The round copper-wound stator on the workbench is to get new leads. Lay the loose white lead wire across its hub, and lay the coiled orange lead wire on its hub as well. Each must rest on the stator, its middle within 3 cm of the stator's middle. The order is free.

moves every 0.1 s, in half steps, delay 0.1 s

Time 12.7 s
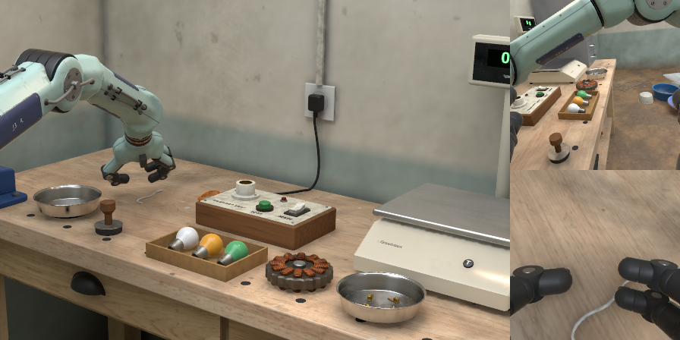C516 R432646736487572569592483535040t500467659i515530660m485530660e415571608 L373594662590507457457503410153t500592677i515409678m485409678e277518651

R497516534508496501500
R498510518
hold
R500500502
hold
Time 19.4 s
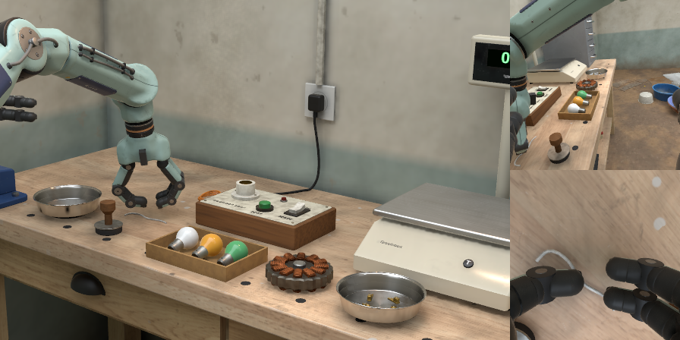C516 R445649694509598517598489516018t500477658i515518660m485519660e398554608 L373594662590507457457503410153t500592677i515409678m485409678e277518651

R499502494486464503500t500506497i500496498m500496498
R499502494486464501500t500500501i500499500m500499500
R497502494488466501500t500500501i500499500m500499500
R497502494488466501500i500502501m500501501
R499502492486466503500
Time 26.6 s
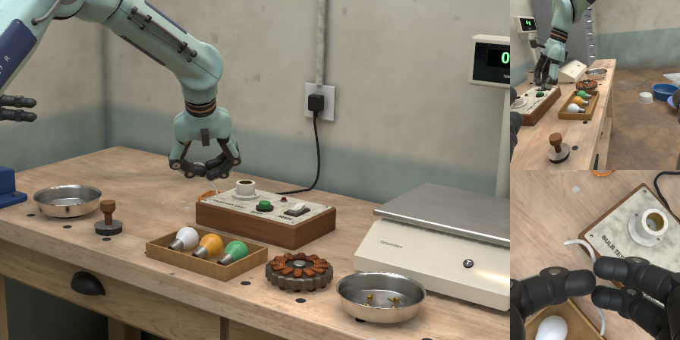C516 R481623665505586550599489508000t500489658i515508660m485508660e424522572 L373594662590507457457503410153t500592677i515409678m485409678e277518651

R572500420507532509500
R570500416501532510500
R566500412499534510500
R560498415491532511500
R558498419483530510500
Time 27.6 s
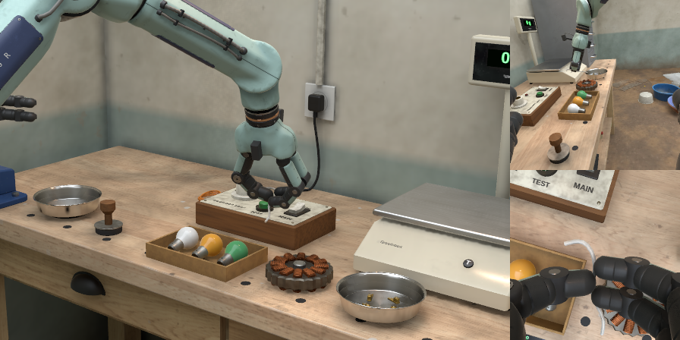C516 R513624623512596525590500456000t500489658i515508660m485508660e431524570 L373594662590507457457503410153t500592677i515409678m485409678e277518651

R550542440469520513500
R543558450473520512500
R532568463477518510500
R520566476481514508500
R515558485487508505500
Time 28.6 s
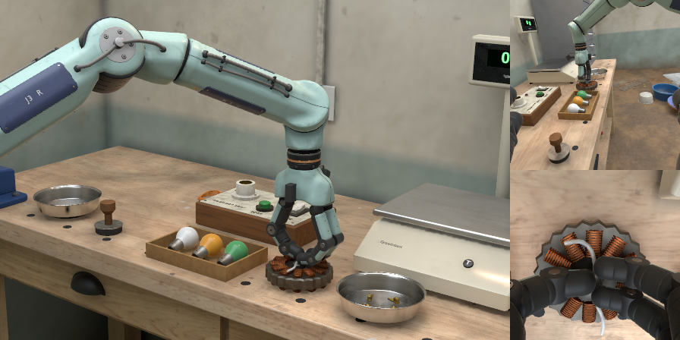C516 R524646610502600498580497441000t500489658i515508660m485508660e444550580 L373594662590507457457503410153t500592677i515409678m485409678e276518651

Ri500501500m500501500
Rt500498500i500502500m500502500
Rt500497500i500503500m500503500
Rt500494500i500507500m500507500
Rt500493500i500508500m500509500
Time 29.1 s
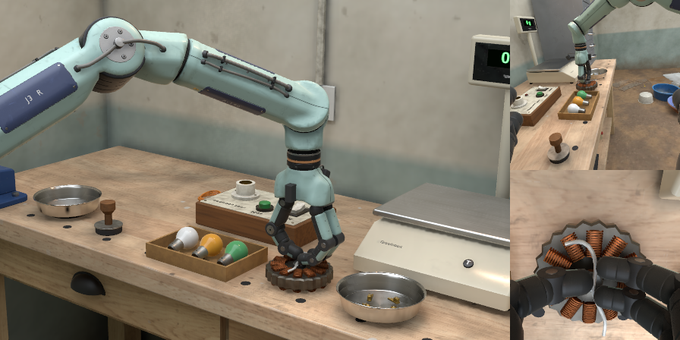C516 R524646610502600498580497441004t500485658i515512660m485512660e444550580 L373594662590507457457503410153t500592677i515409678m485409678e277518651

Rm500507500
hold
hold
hold
hold
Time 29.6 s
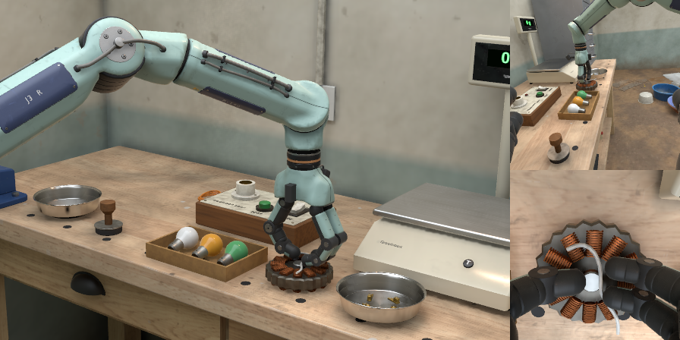C516 R524646610502600498581497441016t500480658i515518660m485519660e444550580 L373594662590507457457503410153t500592677i515409678m485409678e277518651

R500500500493500491500
R498498500486500481500
R494496503480500474500
R494492503479500470500
R496492504477500468500
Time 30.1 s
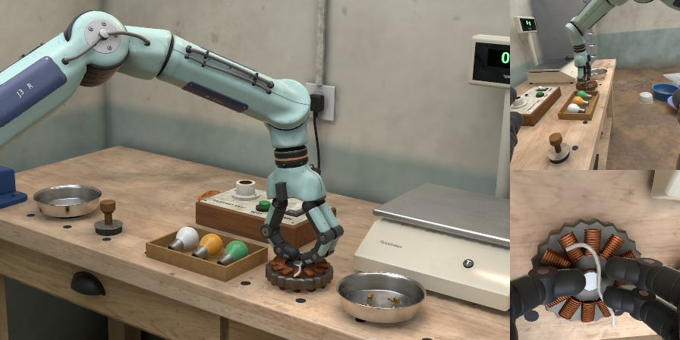C516 R524645610518597487578477442016t500480658i515518660m485519660e433548589 L373594662590507457457503410153t500592677i515409678m485409678e276518651

R496492504477500470500
R498496504484500480500t500500501
hold
R502504498
hold
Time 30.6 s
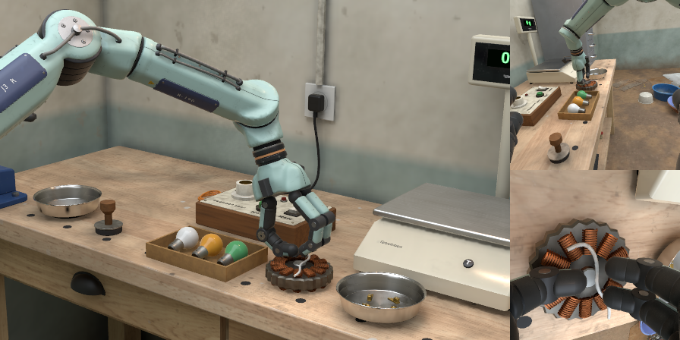C516 R524644610532592477574461446015t500481658i515518660m485519660e424549596 L373594662590507457457503410153t500592677i515409678m485409678e277518651

Rt500499501
R500492500
R497470508500500498500
R490444521504498496500
R483426537511496495500
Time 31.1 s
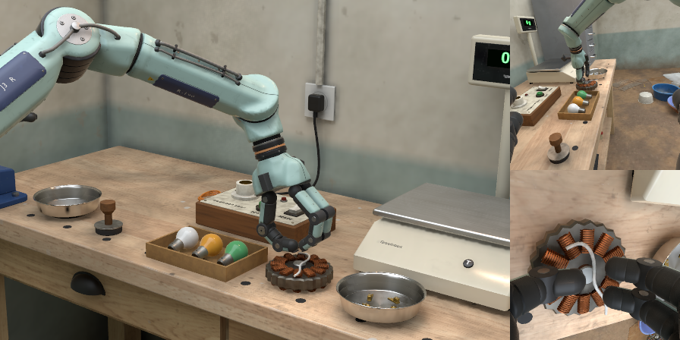C516 R523638612533592478574460446016t500480659i515518660m485519660e422546595 L373594662590507457457502410153t500592677i515409678m485409678e277518651

R475424554515494493500t500497499i500504500m500503500
R469436573519492494500t500493499i500507500m500507500
R463456591523490492500t500490500i500510500m500510500
R463472599527488490500t500489501i500511500m500511500
R461484601531488491500t500489502i500511502m500511502
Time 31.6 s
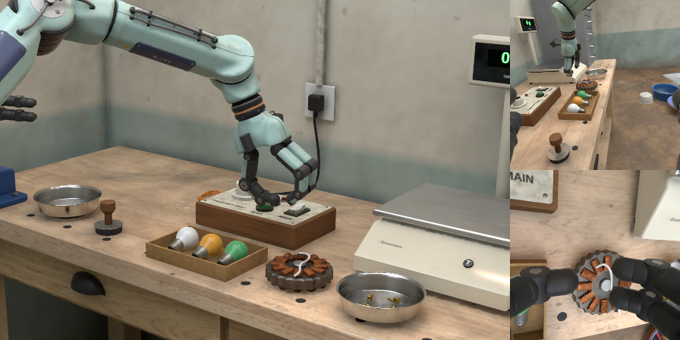C516 R515623633540591498576465445036t500470659i515528660m485528660e412535593 L373594662590507457457503410153t500592677i515409678m485409678e277518651

R461492601533488491500t500489507i500511507m500511507
R460494603533488491500t500491510i500510511m500507509e470482499
R460496603533490493500t500491514i500511515m500509514
R458496603531490495500t500491511i500509511m500507510
R458498603528490497500i500507506m500507507
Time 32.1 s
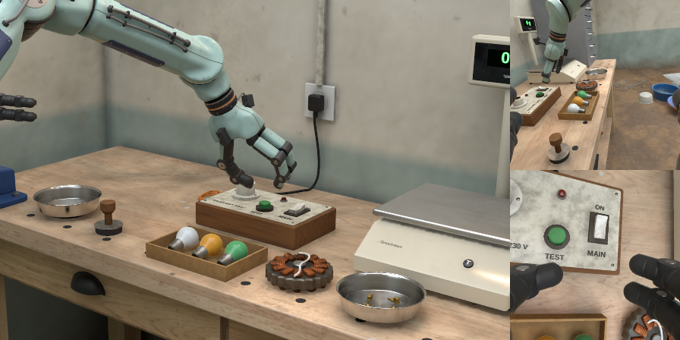C516 R504621660545585527579476444070t500453675i515547676m485544675e405531593 L373594662590507457457503410153t500592677i515409678m485409678e277518652

R456500602522492498500m500505503
R454502604516494501500
R452502604510496505500
R452504602508498505500t500499500
R451506600510498505500
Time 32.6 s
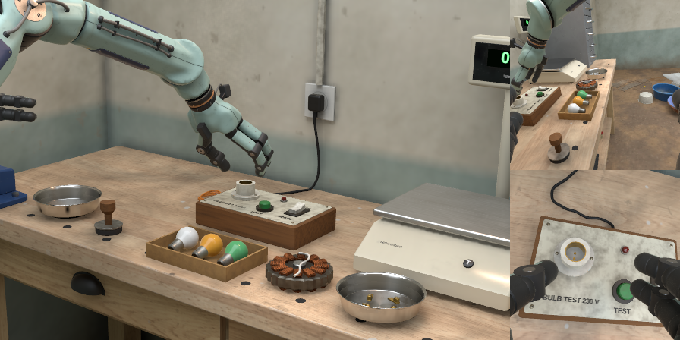C516 R492621688542582539582484444077t500450677i515550678m485549678e402540600 L373594662590507457457503410153t500592677i515409678m485409678e277518651

R447506600511498507500
R447506598517496508500
R447508598523496508500
R449514596528496507500
R449518596530496505500
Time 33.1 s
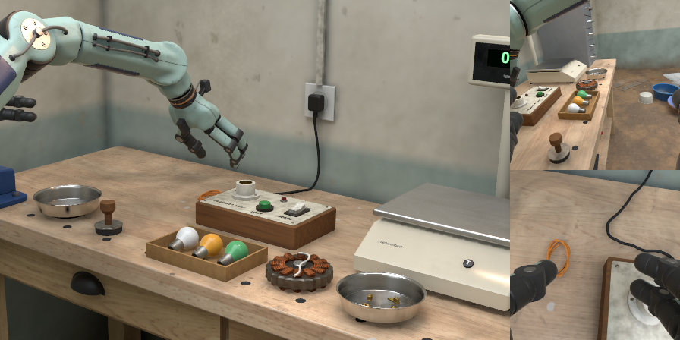C516 R479623711536578551583497445078t500449677i515550678m485549678e402551606 L373594662590507457457503410153t500592677i515409678m485409678e277518651

R454530590528496505500
R456542582526496504500
R468554565522498502500
R478558546518500500500
R487554531512500499500
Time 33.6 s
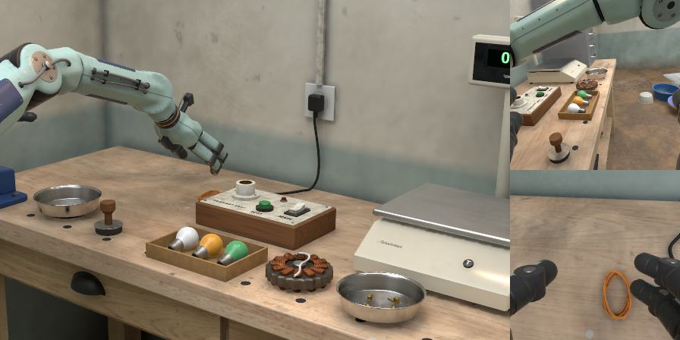C516 R467635734533566567584512447078t500449677i515550678m485549678e402567612 L373594662590507457457503410153t500592677i515409678m485409678e277518651

R494546520
R499530510
R500514504
hold
hold
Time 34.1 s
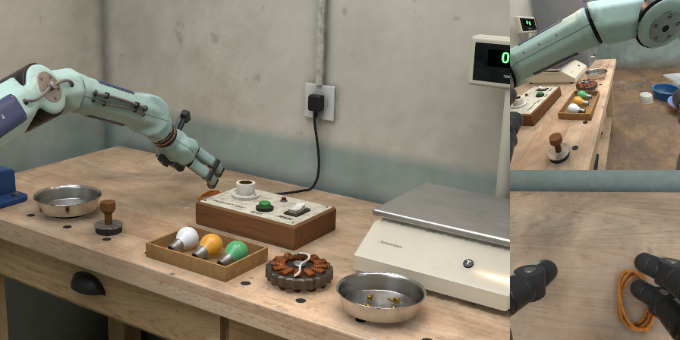C516 R466642736533565569584513448078t500449677i515550678m485549678e403574613 L373594662590507457457503410153t500592677i515409678m485409678e277518651

hold
R496510498
R494522497500498500500
R493526493
R493522487502498500500
R488510481
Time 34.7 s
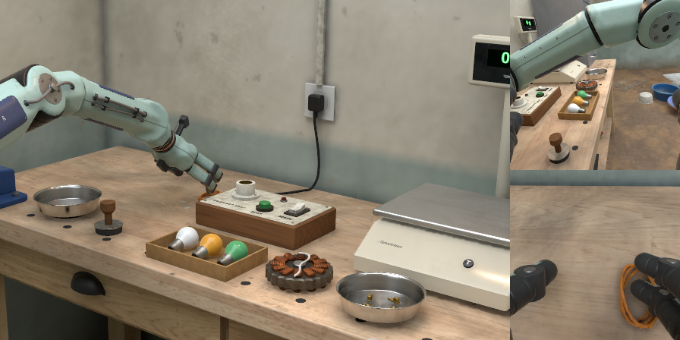C516 R465646735532564569585513449078t500449677i515550678m485549678e403572612 L373594662590507457457502410153t500592677i515409678m485409678e277518652

R483502470
R476498460498500502500
R472500451494500503500
R469500447491500505500
R471500447489500505500
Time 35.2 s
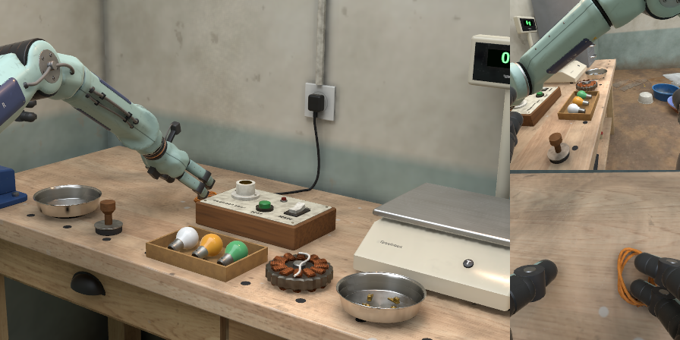C516 R460647726531566569585513449078t500449677i515550678m485549678e403556608 L373594662590507457457503410153t500592677i515409678m485409678e277518652

R473500445487500505500
R471500447487500505500
R473502445487500507500
R473502447487500507500
R473502445485502507500
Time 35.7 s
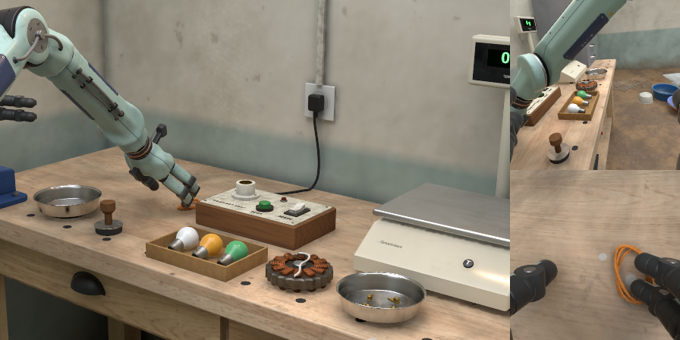C516 R452647713528572563585512448078t500449677i515550678m485549678e400546604 L373594662590507457457503410153t500592677i515409678m485409678e277518652

R471502447485502507500
R473502447485500507500
R475502447485500507500
R473502447487500505500
R471500447487500505500
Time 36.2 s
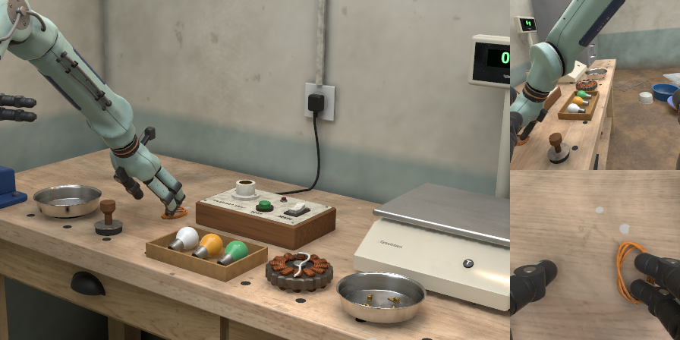C516 R444647697524581553584510446078t500449677i515550678m485549678e392535599 L373594662590507457457503410153t500592677i515409678m485409678e277518652

R472500451489500505500m500501500
R478500456489500505500
R483502464492500503500
R486500475494500503500
R491488487
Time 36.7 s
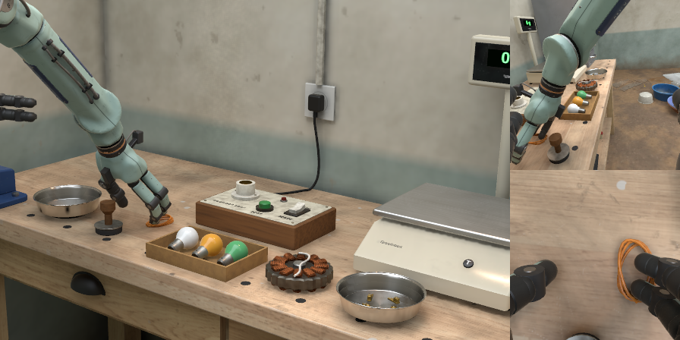C516 R438648686521586546584509446078t500449677i515550678m485550678e388530596 L373594662590507457457503410153t500592677i515409678m485409678e277518652

R500476498
R512470503492498503500
R520470502481496506500t500502500i500498500m500498500
R528480499473496510500t500505496i500495497m500495497
R535492493469494511500t500508491i500491492m500491492
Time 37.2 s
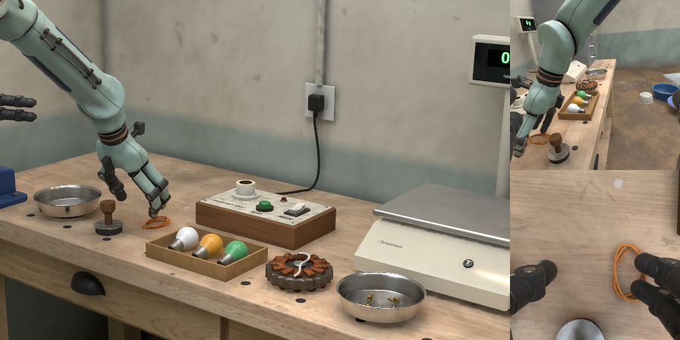C516 R440641685517591539584507447076t500450677i515549678m485549678e386531597 L373594662590507457457503410153t500592677i515409678m485409678e277518651

R537504491469494513500t500510486i500490487m500490487
R535510491469494513500t500508488i500494491m500494491
R531520491467494513500t500503495i500497493m500496493
R525528492469494513500i500497494m500497494
R514536495475496512500
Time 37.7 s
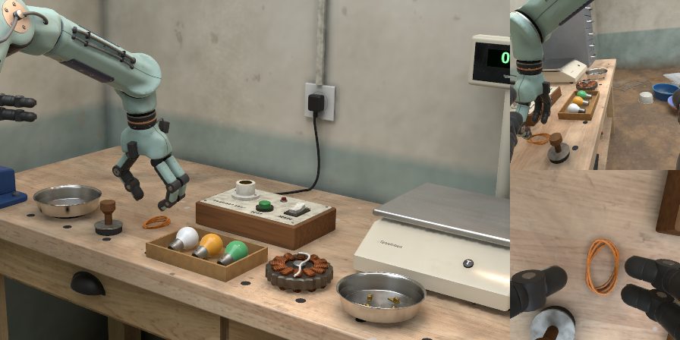C516 R448643682506599514586502450052t500462662i515537665m485537665e395544604 L373594662590507457457503410153t500592677i515409678m485409678e277518651

R504536498481496508500t500501498
R498524500489498505500t500502496
Rt500501501i500499499m500499499
Rt500498503i500500499m500500499
Rt500501500
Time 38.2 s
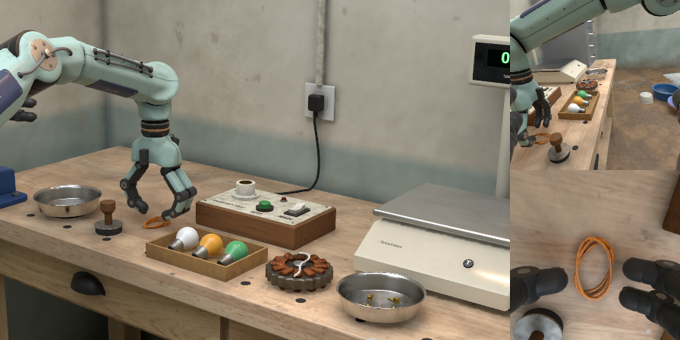C516 R449650681500600500588500452048t500463660i515534660m485534660e403559609 L373594662590507457457502410153t500592677i515409678m485409678e277518651

Rt500501497i500501500m500501500
R500504502500504500500
R502514504500510500500
R501524506500514500500t500500499
R502526504500512500500
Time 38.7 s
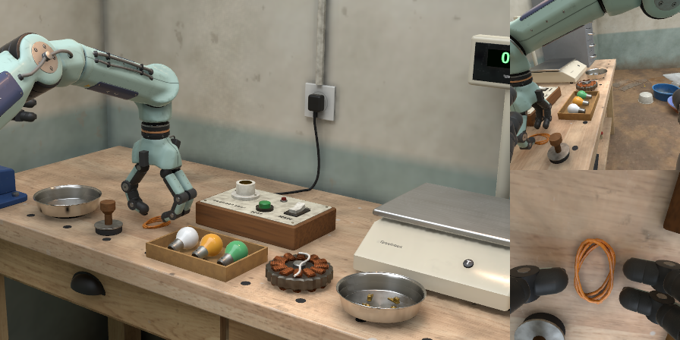C516 R450652682500600500585500447048t500464659i515534660m485535660e403561610 L373594662590507457457503410153t500592677i515409678m485409678e277518651

R502522502
R502516500
R500512500
hold
Rm500500501
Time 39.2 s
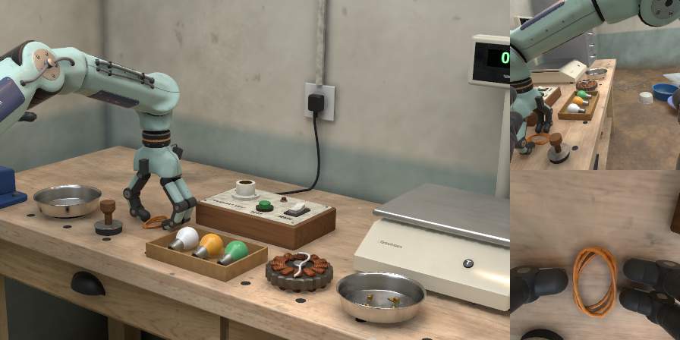C516 R450656683500600500583500444048t500464658i515534659m485535659e404563610 L373594662590507457457503410153t500592677i515409678m485409678e277518651

Rt500501500i500499501m500499501
Rt500505501i500495501m500495501
Rt500508500i500492500m500492500
Rt500510500i500489500m500489500
Rt500505500i500495500m500495500
Rt500498500i500500501m500501500
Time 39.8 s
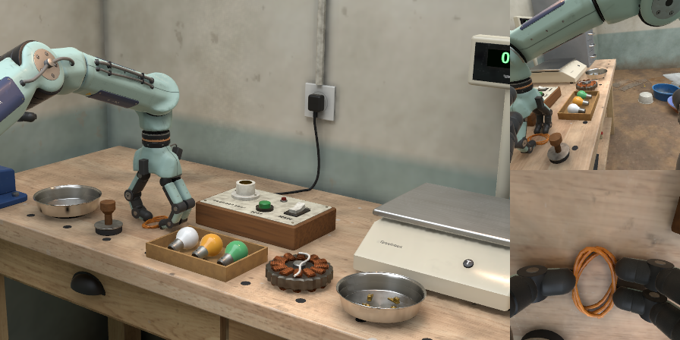C516 R450656683500600500583500445034t500471659i515526660m485528660e404563610 L373594662590507457457503410153t500592677i515409678m485409678e277518652

Rt500500499i500500499m500499499
Rt500502498i500498499m500498499
Rt500502499i500499500
Rt500503500i500498500m500497500
hold
R500498498
R500494498
R500486500
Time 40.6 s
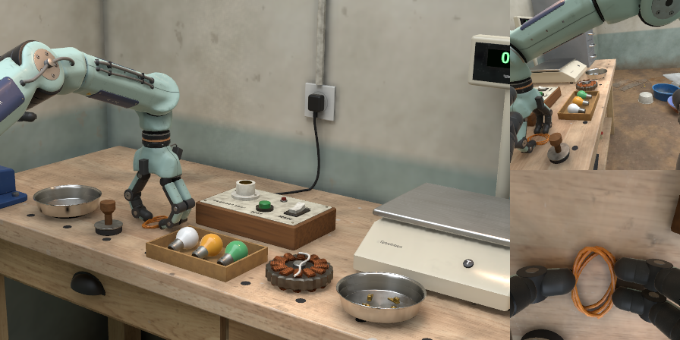C516 R450656683500600500583500445034t500470658i515526660m485527660e404563610 L373594662590507457457503410153t500592677i515409678m485409678e277518651

R500476500
R500466500
R500462500
R500474500
R500490500
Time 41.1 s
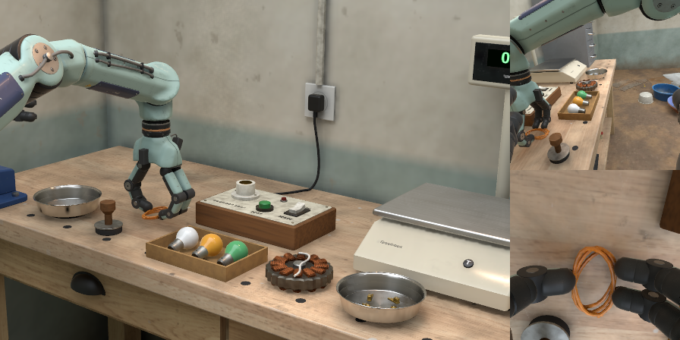C516 R450648683500600500583500444034t500471659i515526660m485527660e403560609 L373594662590507457457503410153t500592677i515409678m485409678e277518651

hold
hold
hold
R502478496
R509454491502500498500
R516428483509500493500e474434479
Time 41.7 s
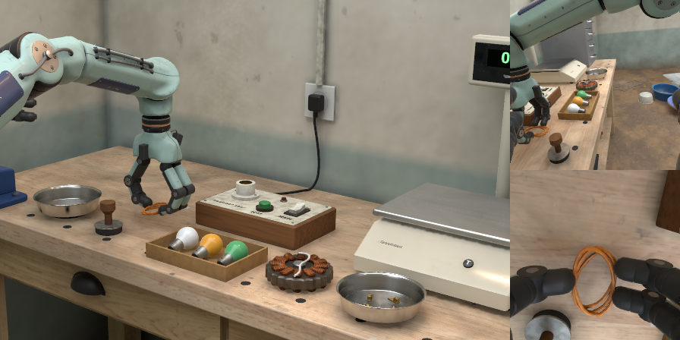C516 R450645682500600500583500444034t500471659i515526660m485527660e403557608 L373594662590507457457502410153t500592677i515409678m485409678e277518652

R520418476513500487500
R533414465516500481500
R551422452518498480500
R563436444518498476500
R572450438519498474500
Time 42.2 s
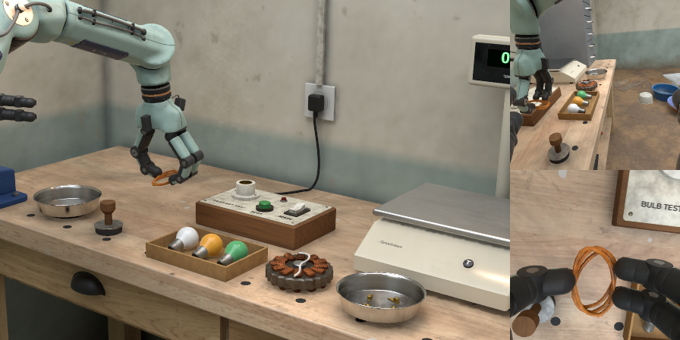C516 R460625674514598514583496445034t500471659i515526660m485527660e395532596 L373594662590507457457503410153t500592677i515409678m485409678e277518651

R574464437515496471500
R581474433513496471500
R581482431509496471500
R581486429505496472500
R577492429500494478500
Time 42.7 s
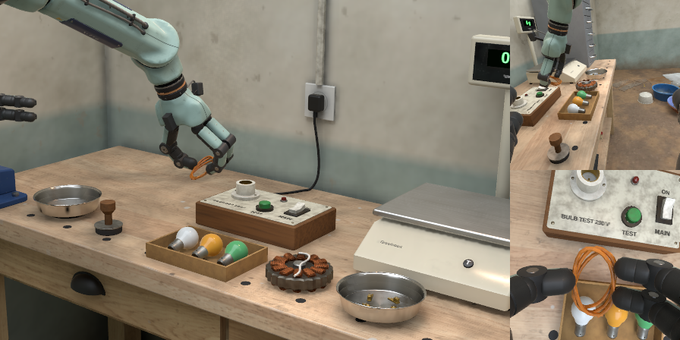C516 R481617657537589527583482447034t500471659i515526660m485527660e394518584 L373594662590507457457503410153t500592677i515409678m485409678e277518651

R577496425493494485500
R578502421486494495500
R574506420480494504500
R570512420476492516500
R568518420476492522500
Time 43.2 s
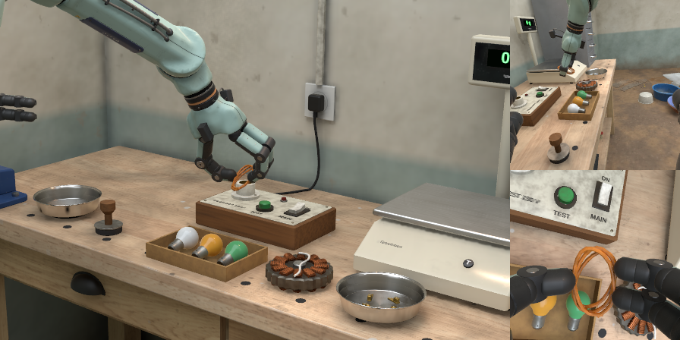C516 R499617639541588522584472453034t500471659i515526660m485527660e404517578 L373594662590507457457503410153t500592677i515409678m485409678e277518651

R566528420478490526500
R561538423479490530500
R559552431483490531500
R554564439487490529500
R541570452490490525500
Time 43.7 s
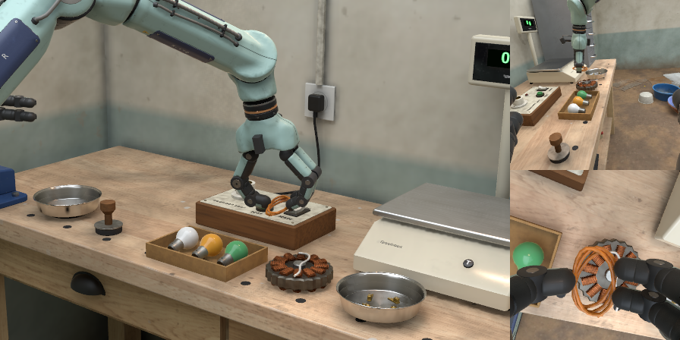C516 R516627616515599505593487467034t500471659i515526660m485527660e434531574 L373594662590507457457503410153t500592677i515409678m485409678e276518651

R529568467492492521500
R518562482497494516500
R513552487499496508500
R509538493500498504500
R505524494
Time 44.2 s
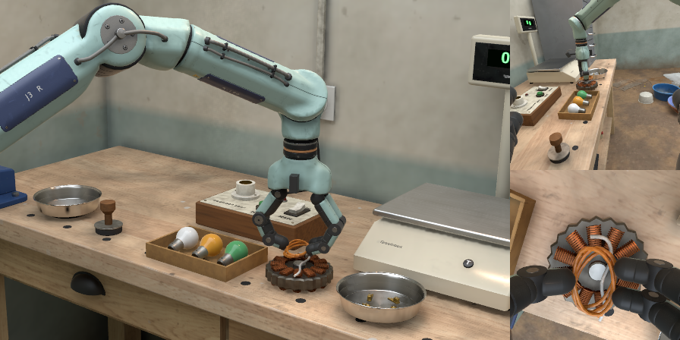C516 R522642610501600500596500473034t500471659i515526660m485527660e445544574 L373594662590507457457502410153t500592677i515409678m485409678e276518651

R502512498t500501500i500499500m500499500
Rt500499500i500501500m500501500
hold
Rt500499500i500502500m500501500
Rt500499500i500502500m500501500
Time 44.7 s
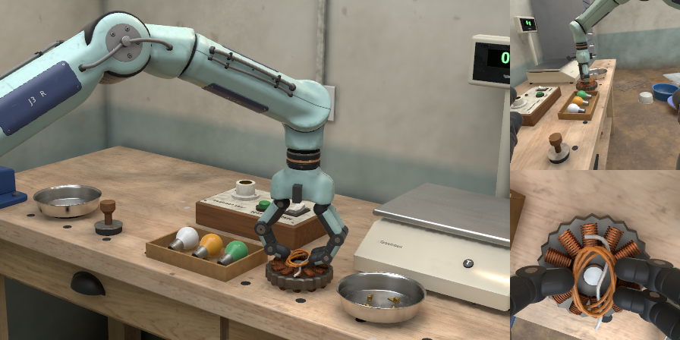C516 R523646609500600500596500473036t500469659i515527660m485528660e447546574 L373594662590507457457503410153t500592677i515409678m485409678e277518651

Rt500496500i500504500m500504500
Rt500494500i500506500m500506500
Rt500496500
hold
Ri500502500
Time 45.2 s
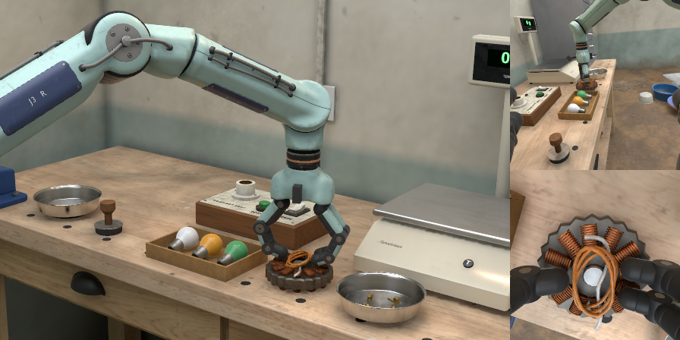C516 R523646609500600500596500473047t500464659i515534660m485534660e447546574 L373594662590507457457503410153t500592677i515409678m485409678e277518651

hold
hold
R498486500
R496472498t500498503i500502503m500502503
R494458495503500494500t500495508i500505508m500505508e478464496
R491450493507500489500t500492513i500508513m500508513e465442489
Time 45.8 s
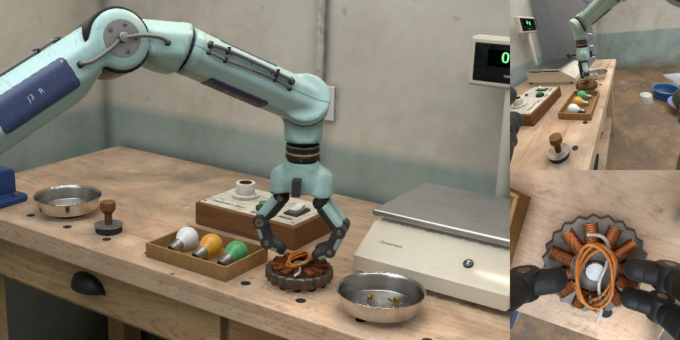C516 R522641609501600501596499473053t500461663i515537664m485537664e445542574 L373594662590507457457503410153t500592677i515409678m485409678e277518651

R483440490512500483500t500491513i500506512m500506512
R473436483514500479500t500491509i500505508m500505508
R466440477514500475500t500491504i500511505m500511505
R460446474515500473500t500493501
R454454472515500473500
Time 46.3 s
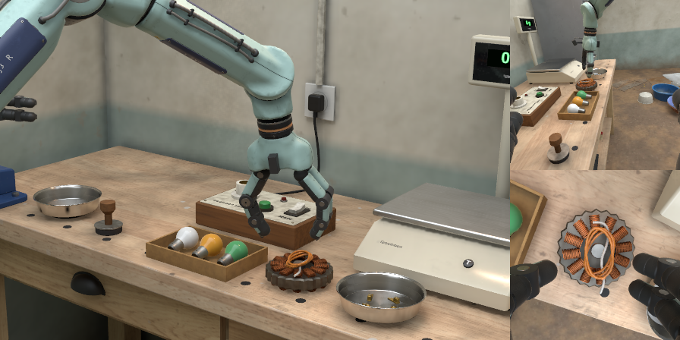C516 R516626604521597513595483472083t500447677i515552678m485552678e429518563 L373594662590507457457503410153t500592677i515409678m485409678e277518651

R449460469517500473500t500498500
R447464465516500475500t500498500
R445468463514500475500t500499500
R445472465514500475500
R450476471512500481500
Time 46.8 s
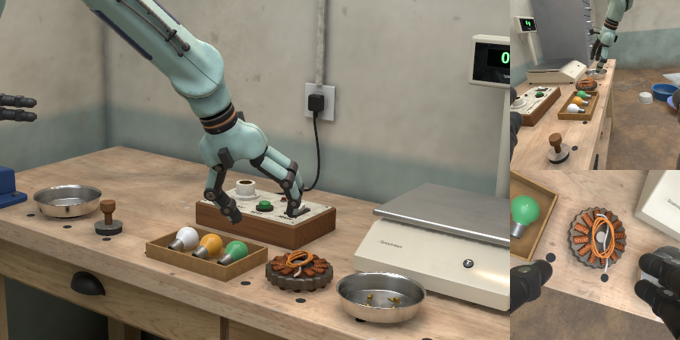C516 R502616596543586527588466468087t500444677i515554678m485554678e412501543 L373594662590507457457503410153t500592677i515409678m485409678e277518651

R460482476509500487500
R479490486505500492500
R492498495
hold
hold
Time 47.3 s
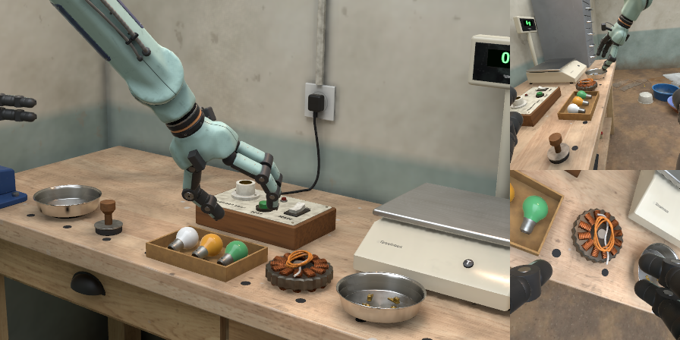C516 R497613593548582531586462467087t500444677i515554678m485554678e407497536 L373594662590507457457503410153t500592677i515409678m485409678e277518651

hold
hold
hold
hold
hold
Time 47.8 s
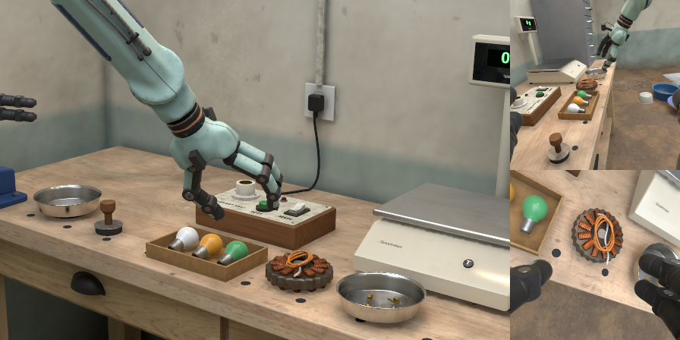C516 R497613593548582531586462467087t500444677i515554678m485554678e407497536 L373594662590507457457503410153t500592677i515409678m485409678e276518651

hold
hold
hold
hold
hold
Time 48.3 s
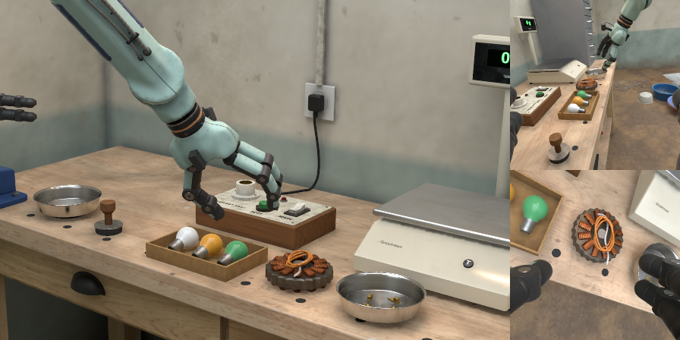C516 R497613593548582531586462467087t500444677i515554678m485554678e407497536 L373594662590507457457503410153t500592677i515409678m485409678e276518651

done
